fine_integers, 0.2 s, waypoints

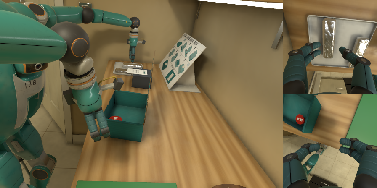R 428 -233 153, 18 25 -95, 42 -89 -16, 45, tips 0 -32 130, 12 30 131, -12 30 130. L 458 645 70, 4 0 -100, 13 -99 0, 48, tips 0 33 146, 12 -32 147, -12 -32 146. Base. Camera 516 -632 466, 2 89 -46, 99 3 11
42788,-23257,15265,-28441,-6055,-3441,4496,0,-3182,12953,1151,3005,13087,-1152,3043,13037,45815,64475,6987,31335,2039,573,4844,0,3336,14599,1152,-3218,14682,-1151,-3218,14620,0,0,0

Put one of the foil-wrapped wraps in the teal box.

42810,-23255,15233,-28437,-6052,-3439,4505,0,-3210,13032,1151,3079,13071,-1152,3043,13071,46248,64619,4837,31328,2168,563,4834,0,3321,14619,1151,-3226,14609,-1152,-3213,14627,5,3,0
